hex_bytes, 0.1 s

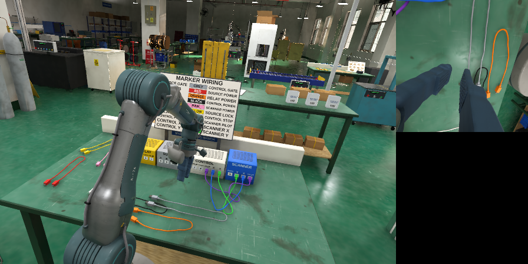R -26 579 783, -12 97 -23, -44 -26 -86, 21. Base. Camera 1481, 3 41 91, 100 -8 0

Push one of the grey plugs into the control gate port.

6F789D86F7F784671FC50800800800
